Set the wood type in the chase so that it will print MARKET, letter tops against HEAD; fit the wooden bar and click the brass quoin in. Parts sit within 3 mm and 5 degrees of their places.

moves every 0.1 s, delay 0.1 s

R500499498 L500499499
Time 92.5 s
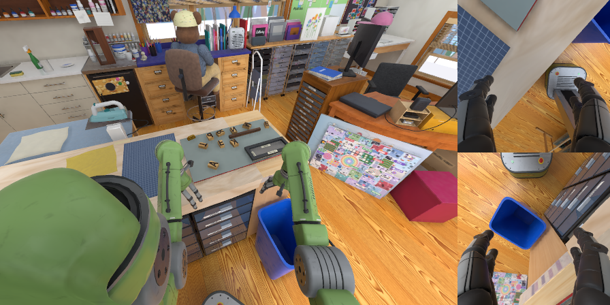C545 R554658349500600500414500550126t518426647i518574647m482574647r482426647e551612273 L452658350500600500586500450126t518574647i518426647m482426647r482574647e462618276 E530545

hold
hold
L501499498
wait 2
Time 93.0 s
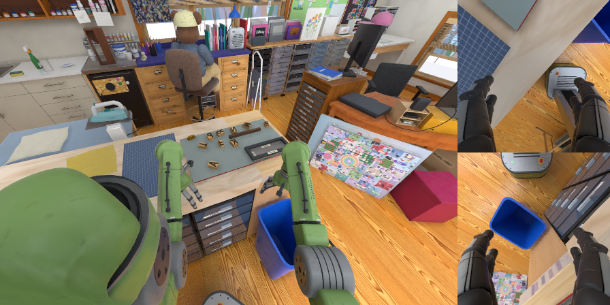C545 R554658349500600500414500550126t518426647i518574647m482574647r482426647e551612273 L452658350500600500586500450126t518574647i518426647m482426647r482574647e462617276 E530545

hold
B502500503
B509500514
B518499528
B527499543
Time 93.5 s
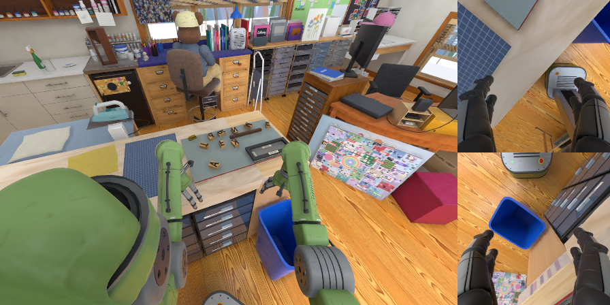C544 R554658349500600500414500550126t518426647i518574647m482574647r482426647e551612274 L452658350500600500586500450126t518574647i518426647m482426647r482574647e463618277 E530545

B535500554
B541501564
R501501502 B545501570
B546501573
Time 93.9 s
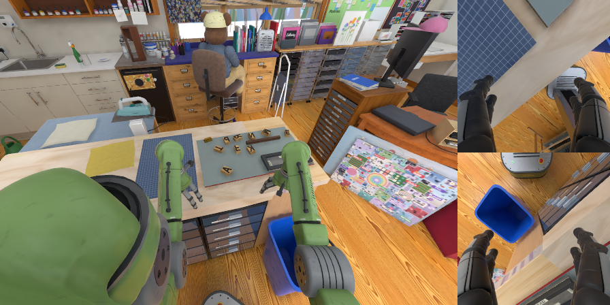C544 R554658349500600500414500550126t518426647i518574647m482574647r482426647e551612274 L452658350500600500586500450126t518574647i518426647m482426647r482574647e462618277 E530545

B546500573
B544500570
B540500563
B533501553
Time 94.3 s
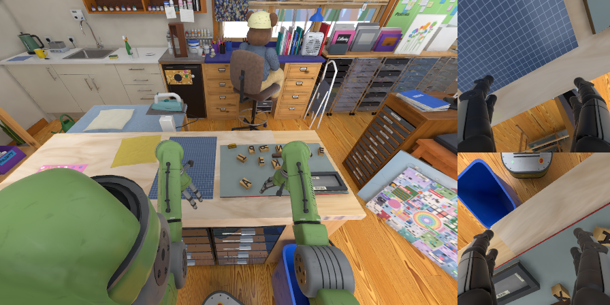C545 R553658348500600500414500550126t518426647i518574647m482574647r482426647e551611273 L452658349500600500586500450126t518574647i518426647m482426647r482574647e462617275 E530545

B526500541
B517500526
B507500512
B501500503
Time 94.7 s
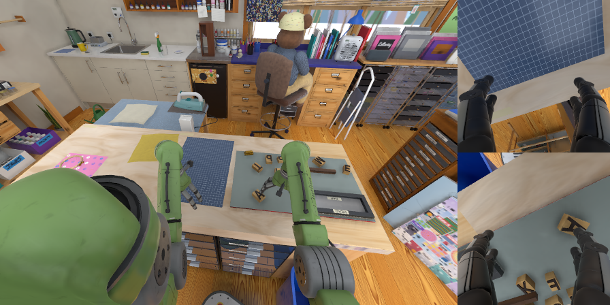C545 R553659348500600499414500550126t518426647i518574647m482574647r482426647e550611271 L452658348500600500586500450126t518574647i518426647m482426647r482574647e462617274 E530545

B501499501
B502499503
B503500505
B504500506
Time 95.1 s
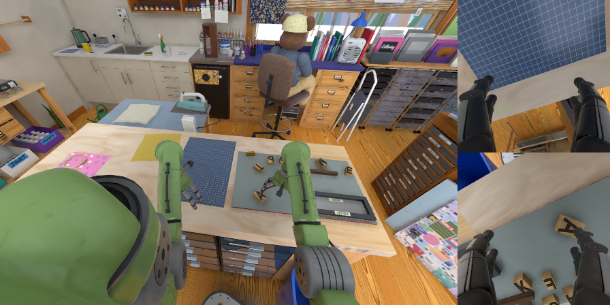C544 R554658349500600500414500550126t518426647i518574647m482574647r482426647e552612274 L452658350500600500586500450126t518574647i518426647m482426647r482574647e463618277 E530545

B505500507
B506500509
B507500511
B507499512
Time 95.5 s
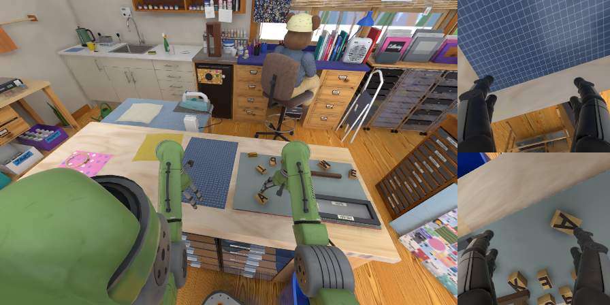C545 R554659349500600500414500550126t518426647i518574647m482574647r482426647e551611273 L452658349500600500586500450126t518574647i518426647m482426647r482574647e462617276 E530545

B508499512
B509500513
B509500515
B509500516
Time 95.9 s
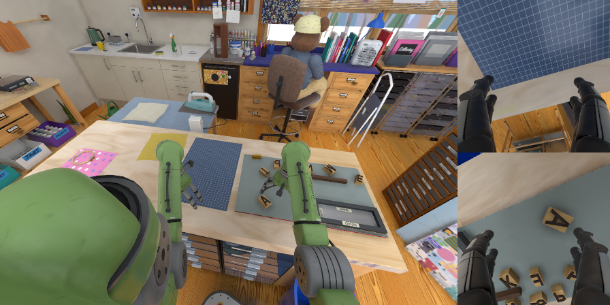C544 R554658349500600500414500550126t518426647i518574647m482574647r482426647e551612274 L452658350500600500586500450126t518574647i518426647m482426647r482574647e462618277 E530545

B510500516
B511500516
B511499516
B511499517
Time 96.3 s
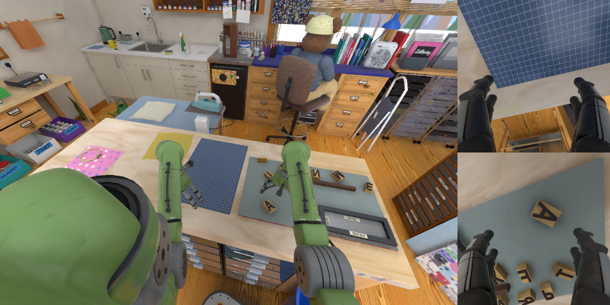C545 R554658349500600500414500550126t518426647i518574647m482574647r482426647e551612273 L452658349500600500586500450126t518574647i518426647m482426647r482574647e463617276 E530545

B511499517
B511500517
B511500517
B510500517
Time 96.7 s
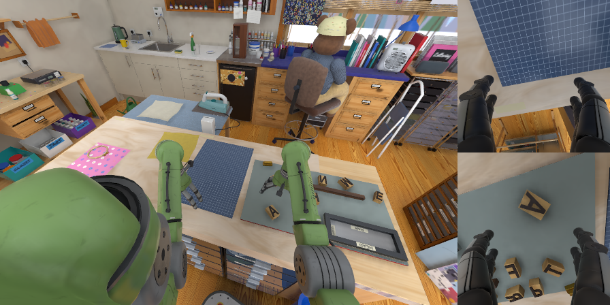C545 R554658349500600500414500550126t518426647i518574647m482574647r482426647e551612273 L452658349500600500586500450126t518574647i518426647m482426647r482574647e462617276 E530545

B510500517
B510500516
B510499515
B509499514
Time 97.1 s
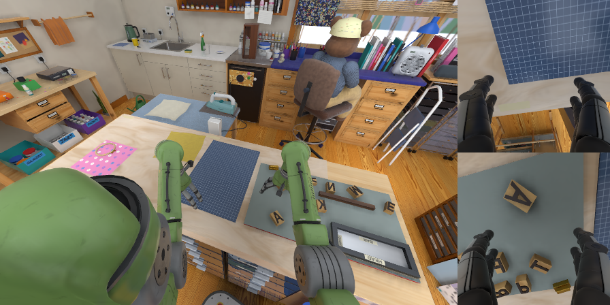C545 R554658349500600500414500550126t518426647i518574647m482574647r482426647e551612273 L452658349500600500586500450126t518574647i518426647m482426647r482574647e463617276 E530545

B509500514
B508500513
B507500511
B506500510
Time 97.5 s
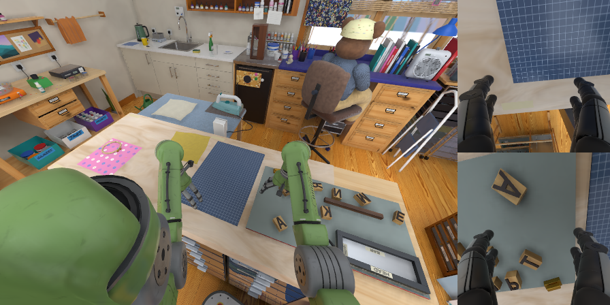C545 R554658349500600500414500550126t518426647i518574647m482574647r482426647e551612273 L452658349500600500586500450126t518574647i518426647m482426647r482574647e462617276 E530545

B506500509
B505499508
B504499506
B503500505
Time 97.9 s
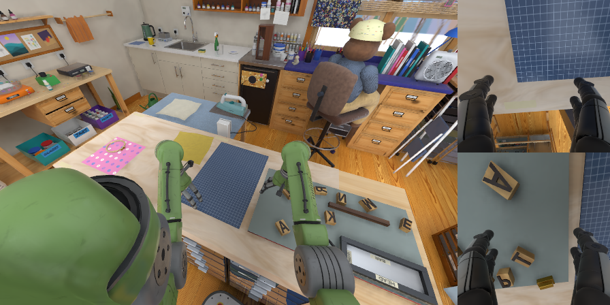C545 R554658349500600500414500550126t518426647i518574647m482574647r482426647e551612273 L452658349500600500586500450126t518574647i518426647m482426647r482574647e463617276 E530545

B502500504
hold
hold
hold
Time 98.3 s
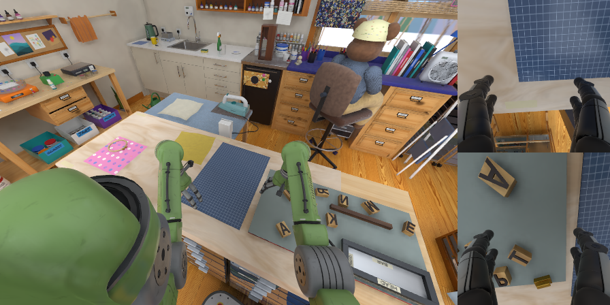C545 R554658349500600500414500550126t518426647i518574647m482574647r482426647e551612273 L452658349500600500586500450126t518574647i518426647m482426647r482574647e462617276 E530545

hold
hold
hold
hold
hold
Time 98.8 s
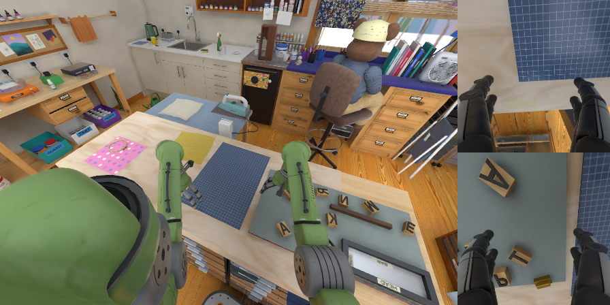C545 R554658349500600500414500550126t518426647i518574647m482574647r482426647e551612273 L452658349500600500586500450126t518574647i518426647m482426647r482574647e462617276 E530545

hold
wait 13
E487501
E462505
E428509
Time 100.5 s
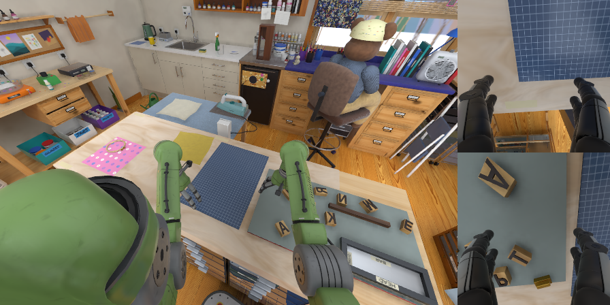C545 R551658350500600500412500548126t518426647i518574647m482574647r482426647e550611274 L449658348500600500588500452126t518574647i518426647m482426647r482574647e461617275 E529545

E396512
E373515
E363516
E367516
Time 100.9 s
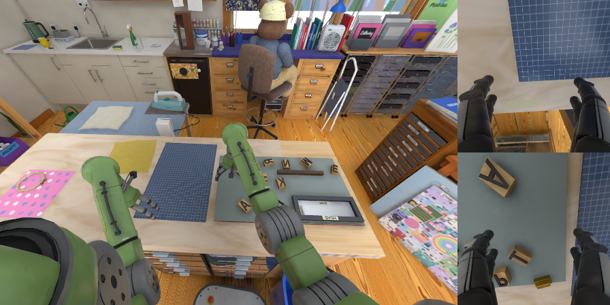C548 R496657361500600500400500506126t518426647i518574647m482574647r482426647e527611292 L405657316500600500600500494126t518574647i518426647m482426647r482574647e447616255 E504548

E385514
E415510
hold
hold
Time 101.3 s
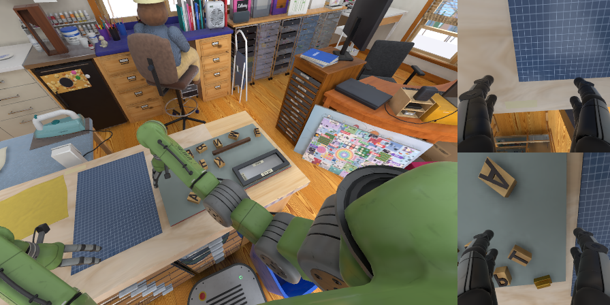C551 R438656346500600500408500460126t518426647i518574647m482574647r482426647e497610299 L377656264500600500592500540126t518574647i518426647m482426647r482574647e442616229 E477551

hold
hold
hold
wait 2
R502498503500504500500t500504500i500496500m500496500r500504500
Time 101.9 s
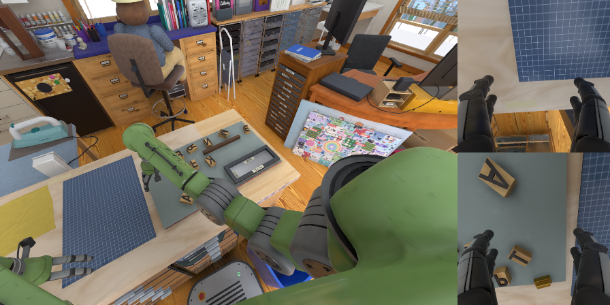C551 R433656343500600500410500456126t518426647i518574647m482574647r482426647e494609299 L376656259500600500590500544126t518574647i518426647m482426647r482574647e442615227 E474551

R502497507500510500500t500509500i500491500m500491500r500509500
R502496513500519500500t500512500i500489500m500489500r500511500
R502496519500526500500t500510500i500489500m500489500r500511500
R503496522501530500500t500507500i500489500m500489500r500511500
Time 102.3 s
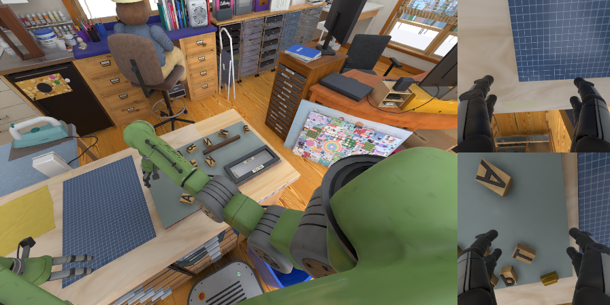C551 R433656346501600500405500470114t518435647i518565647m482565647r482435647e493607301 L376656259500600500590500544126t518574647i518426647m482426647r482574647e442615227 E474551

R503497521501530501500t500505500i500489500m500489500r500511500
R503498515501522501500t500505500i500489500m500489500r500511500
R502498509500514500500t500506500i500489500m500489500r500511500
Rt500507500i500489500m500489500r500511500
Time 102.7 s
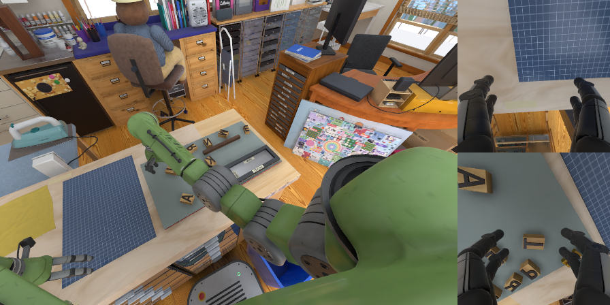C551 R433655354500600500401500510091t518444647i518551647m482551647r482449647e492603305 L376656259500600500590500544126t518574647i518426647m482426647r482574647e442615226 E474551

Rt500508500i500490500m500490500r500510500
R502500499501500501500t500509500i500496500m500496500r500504500
Rt500509500i500496500m500496500r500504500
R502499500500500500500t500509500
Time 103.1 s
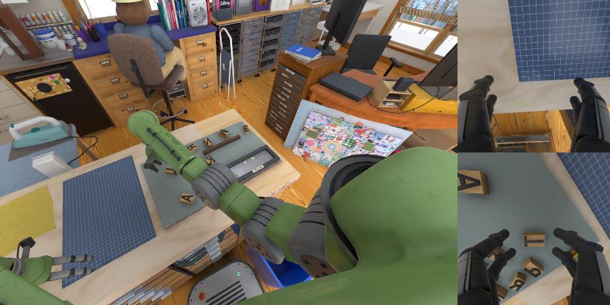C551 R433655355500600500401500516070t518454647i518540647m482540647r482460647e492602306 L376656259500600500590500544126t518574647i518426647m482426647r482574647e442615226 E474551

Rt500506499i500484497m500484497r500516497
Rt500501500i500499500m500499500r500501500
Rt500501500
hold
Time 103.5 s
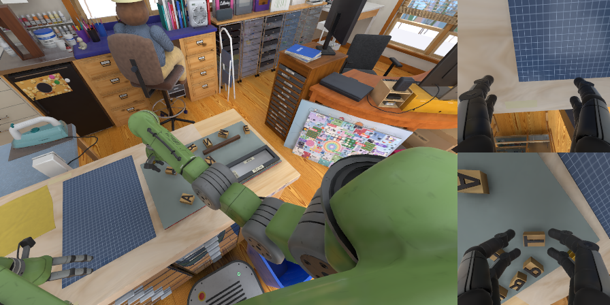C551 R433655356500600500401500516053t518462647i518531646m482531646r482469646e492602306 L376656259500600500590500544126t518574647i518426647m482426647r482574647e442615226 E474551

Rt500501500i500503500m500503500r500497500
R502499499
R503499498
hold
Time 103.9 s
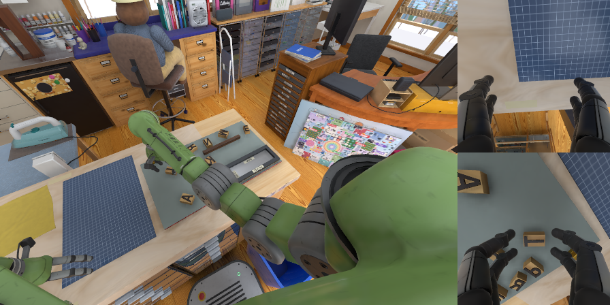C551 R434655355500600500401500516059t518463647i518537647m482537647r482463647e492602306 L376656259500600500590500544126t518574647i518426647m482426647r482574647e442615226 E474551

hold
R501499500
hold
R501502500
R501507499
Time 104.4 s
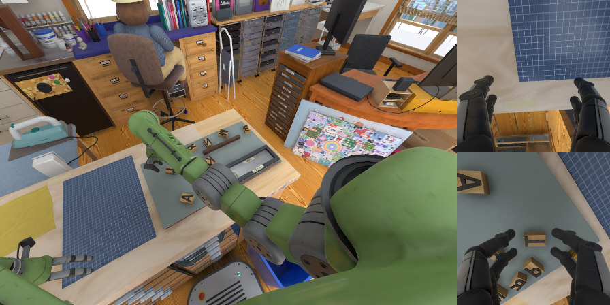C551 R434654355500600500401500516059t518463647i518538647m482538647r482462647e492602306 L376656259500600500590500544126t518574647i518426647m482426647r482574647e442615226 E474551

R501512499
R501517500
R501519500
R501516500
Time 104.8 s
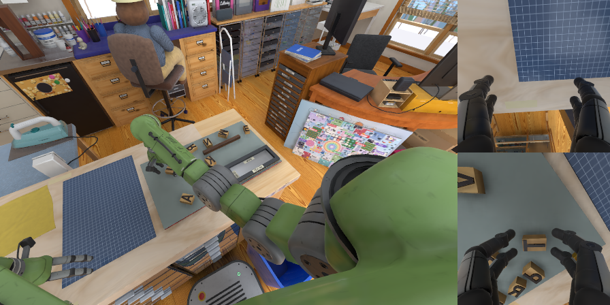C551 R433660355500600500401500516059t518463647i518538647m482538647r482462647e492604306 L376656259500600500590500544126t518574647i518426647m482426647r482574647e442615226 E474551

R501510499
hold
hold
hold
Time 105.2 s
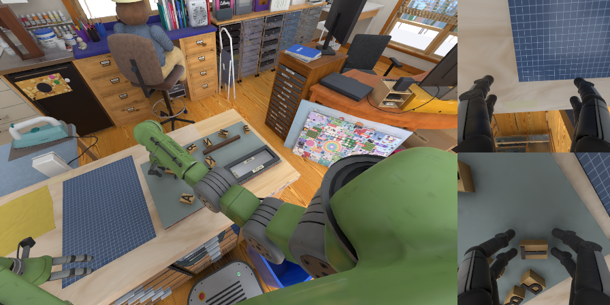C551 R433665355500600500401500516059t518463647i518538647m482538647r482462647e492606306 L376656259500600500590500544126t518574647i518426647m482426647r482574647e442615226 E474551

Rt500505500i500495500m500495500r500505500
hold
Rt500505500i500495500m500495500r500505500
Rt500505500i500495500m500495500r500505500
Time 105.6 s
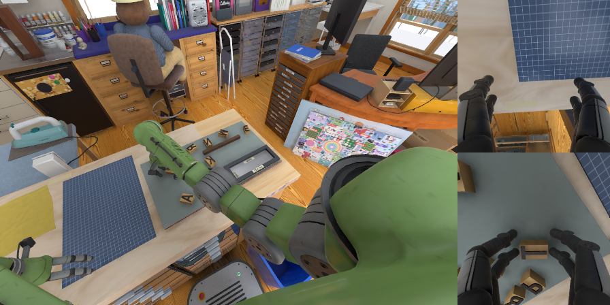C551 R433665355500600500401500516051t518467647i518534647m482534647r482466647e492606306 L376656259500600500590500544126t518574647i518426647m482426647r482574647e442615226 E474551

Rt500505500i500495500m500495500r500505500
Rt500504499i500495499m500495499r500505499
Rt500510496i500484495m500483495r500518495
Rt500517494i500475491m500472490r500528490
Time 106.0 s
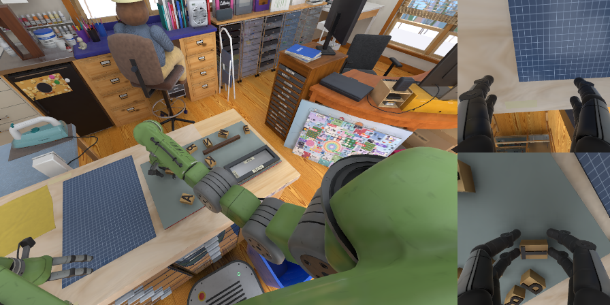C551 R433665355500600500401500516039t518473646i518528646m482531647r482469647e492606306 L376656259500600500590500544126t518574647i518426647m482426647r482574647e442615226 E474551

R502496500t500513495i500480493m500474491r500527491
R502490500t500492503i500512504m500497500r500503500
R502483499i500519507m500497501r500503501
R504477499r500504500
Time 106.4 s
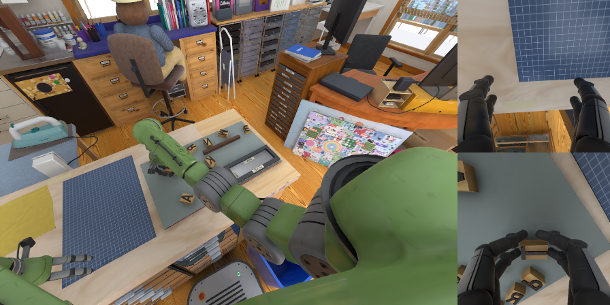C551 R433662356500600500401500516021t518479644i518516644m482531646r482469647e492606306 L376656259500600500590500544126t518574647i518426647m482426647r482574647e442615226 E474551

R511476501500502500500m500494500r500506500
R522480504500505500500m500493499r500507499e511500501
R535488507500507500500r500507499
R549494510500510500500m500492499r500508499
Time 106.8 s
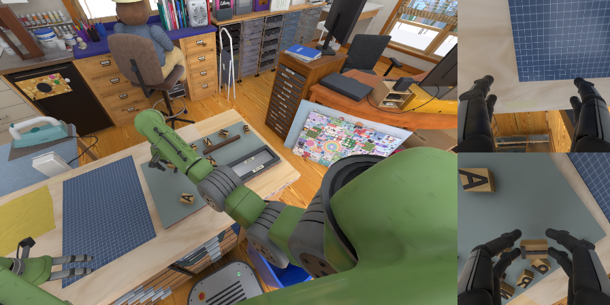C551 R440653357500600501402500521038t518473646i518527647m482531648r482469647e495604305 L376656259500600500590500544126t518574647i518426647m482426647r482574647e443615227 E474551

R558498511499512500500m500491498
R561500512499513500500r500509498
R562500512499514499500m500490498r500510498
R563500512499514499500m500490498
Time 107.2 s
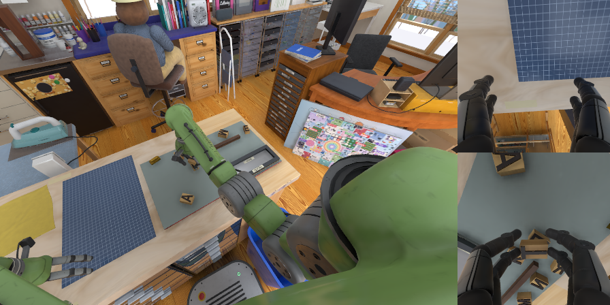C551 R463652362499600500407499538038t518473646i518527647m482531647r482469647e508608303 L375656259500600500590500544126t518574647i518426647m482426647r482574647e442615226 E474551

R563500513500514499500m500489498r500511498e528506495
R562501512500514499500r500512497e526506496
R562500512500514499500m500488497e524504497
R562500512500513499500m500487497r500513497e523503499
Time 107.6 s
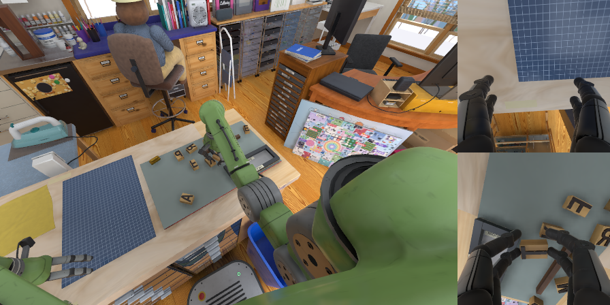C551 R489652367499600500417499556038t518473646i518527647m482531647r482469647e521610300 L375656259500600500590500544126t518574647i518426647m482426647r482574647e442615227 E474551

R563501512500513499500r500513497e521503501
R562500512500514499500m500486496e520500503
R562500512500514499500r500514496e520496505
R562501512500513499500m500485496r500515496
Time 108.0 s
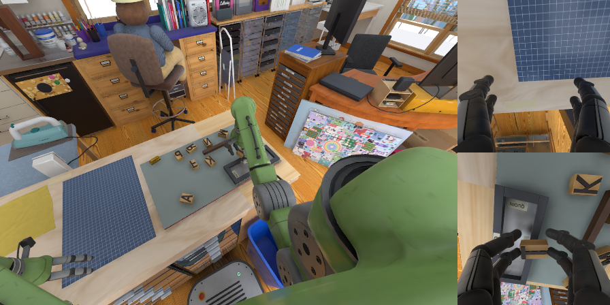C551 R516653373499600500430499571038t518473646i518527647m482530647r482469647e531611300 L375656259500600500590500544126t518574647i518426647m482426647r482574647e442616227 E474551

R558502511500512499500
R552504510500511499500m500484496r500516496
R540503508500509499500
R527502504501506500500m500483496r500517496
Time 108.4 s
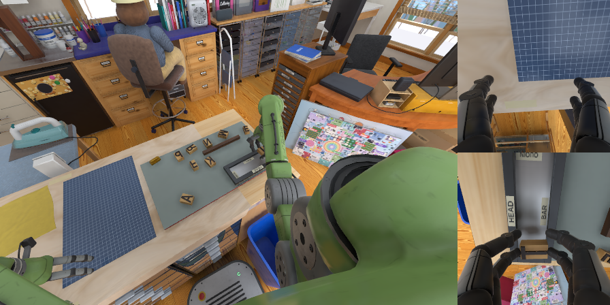C551 R539655378500600500443500582038t518473646i518527647m482530647r482470647e539611303 L375657259500600500590500544126t518574647i518426647m482426647r482574647e442616226 E474551

R514501502501503500500
R505500500m500482495r500518495
R500499499500501499500
Rm500481495r500519495
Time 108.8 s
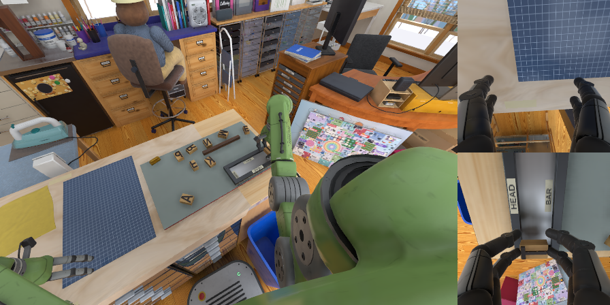C551 R545655379499600500447500585038t518473646i518527647m482530647r482470647e541611304 L375657259500600500590500544126t518574647i518426647m482426647r482574647e442616226 E474551

R500499499
Rm500480495r500520495
hold
Rm500479494r500521494
hold
Rm500478494r500522494
hold
R499500499m500477494
Rr500523493
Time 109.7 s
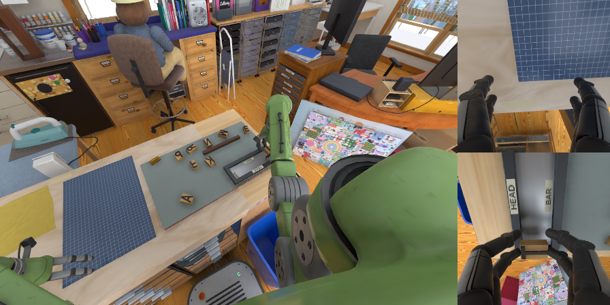C551 R544655379500600500447500585038t518473646i518527647m482530647r482470647e541611304 L375657259500600500590500544126t518574647i518426647m482426647r482574647e442616226 E474551

Rm500476493r500524493
R500499499
Rm500475493
Rt500496500i500504500m500479494r500521493
R496498497
R493499496
R495503497499500500500
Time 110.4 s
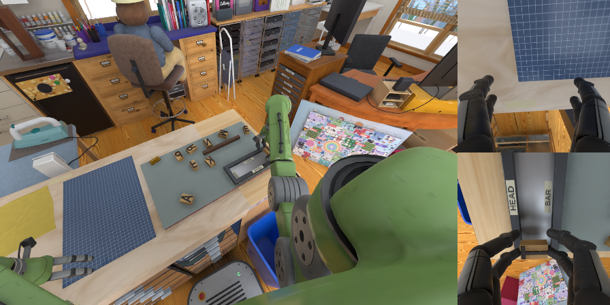C551 R543655379500600500447500585044t518470646i518530647m482530647r482470647e541611304 L375657259500600500590500544126t518574647i518426647m482426647r482574647e442616226 E474551

R498508499498500499500r500521494
R500512500497500498500
R501513500497500498500m500480494
R503510501497500498500r500520494
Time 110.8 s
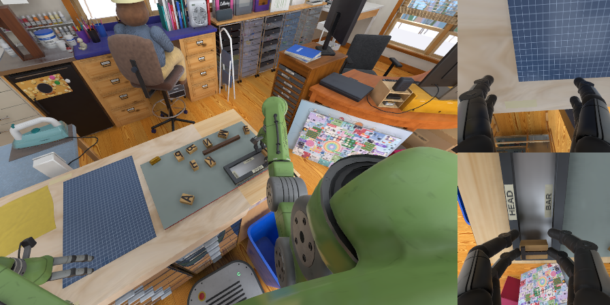C551 R542658378502600497448503585046t518469646i518531647m482530647r482470646e540612305 L375657259500600500590500544126t518574647i518426647m482426647r482574647e442616227 E474551

R504507500
R504503500
R503502498
R502500497m500481494
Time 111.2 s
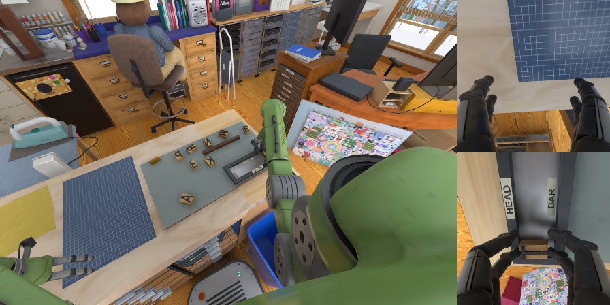C551 R544662379503600494448507585046t518469646i518531647m482530647r482470646e540612306 L375657259500600500590500544126t518574647i518426647m482426647r482574647e442616226 E474551

R501499496
Rr500519495
hold
hold
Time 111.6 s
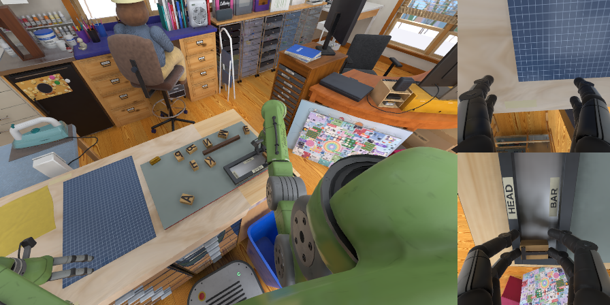C551 R544662378503600494448507585046t518469646i518531647m482531646r482470646e540613306 L375657259500600500590500544126t518574647i518426647m482426647r482574647e442616226 E474551

hold
Rt500494500i500506500m500487495r500512496
Rt500493500m500489496r500510497
Rm500490496r500508497
Rm500491498r500507498
Rm500492498r500506498
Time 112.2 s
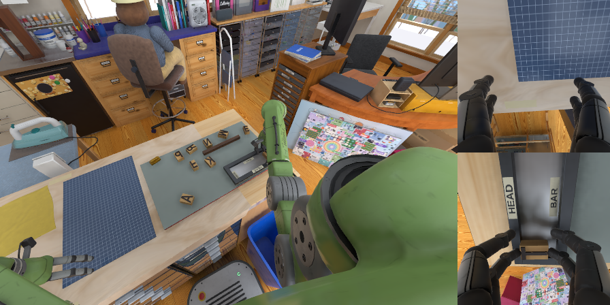C551 R544662378503600494448507585057t518463646i518536647m482531645r482470646e540613306 L375657259500600500590500544126t518574647i518426647m482426647r482574647e442616226 E474551

Ri500501500m500494499r500505499
Rm500495499r500504499
Rm500496500r500503499
Rm500497501r500502500
Rm500498501r500501500
Rm500499500r500499500
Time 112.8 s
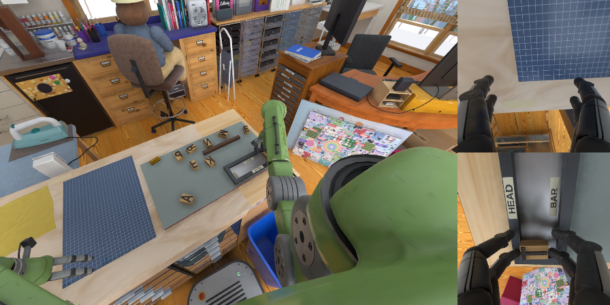C551 R544662378503600494448507585059t518462646i518537647m482532646r482469646e540613306 L375657259500600500590500544126t518574647i518426647m482426647r482574647e442616226 E474551

Rm500499500r500498500
Rt500499500i500502500m500502500r500496501
Rm500504500r500495501
Rm500506501r500495501
